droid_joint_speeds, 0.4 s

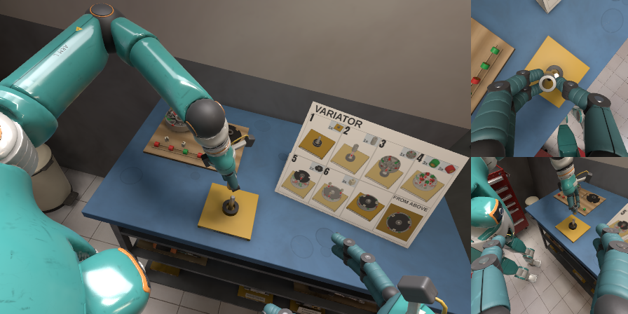R joints 64 52 -16 99 125 -90 50, 403 -97 330, -25 83 -50, 97 25 -5, 126, tips 0 -75 146, 12 74 147, -12 74 147. L joints 93 75 -80 127 -103 73 -18, 443 202 143, 34 -3 -94, -6 -100 1, 14, tips 0 15 145, 12 -16 146, -12 -15 146. Torso joints 480. Base. Camera 217 -133 687, 37 55 -75, 90 -41 14

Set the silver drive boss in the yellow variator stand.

[0.00, 0.00, 0.00, 0.00, 0.00, 0.00, 0.00, 0.00, 0.000, 0.000, 0.000, 0.000, 0.000, 0.000, 0.000, 0.000, 0.000, -0.02, -0.10, -0.01, -0.01, -0.06, -0.02, -0.05, 1.00, 0.000, 0.000, 0.000, 0.000, 0.000, 0.000, 0.000, 0.000, 0.000, 0.000, 0.000, 0.000, 0.000]
